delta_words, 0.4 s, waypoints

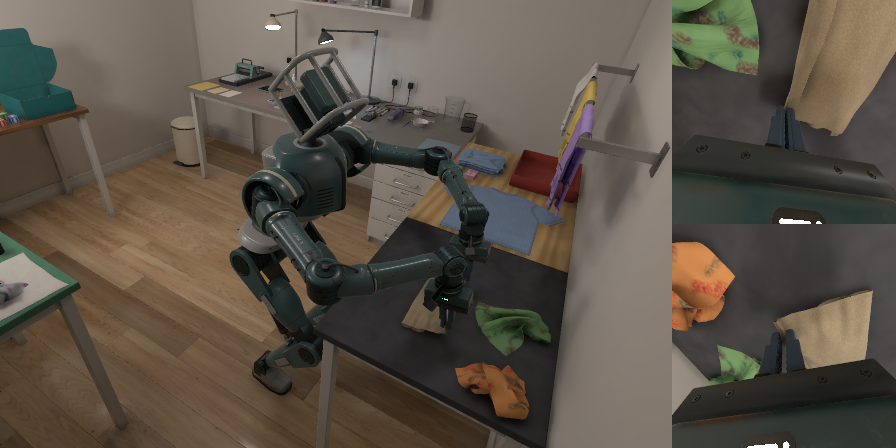R 344 781 702, 18 98 -4, -84 17 51, 8. L 450 781 896, 12 98 -13, -85 17 51, 2. Base. Camera 1592, 4 57 82, 100 -6 0

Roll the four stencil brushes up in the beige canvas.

R right 1 down 4 near 1 tipaway 0 close 1 L right 1 down 3 near 1 tipaway 0 close 2 B500500500
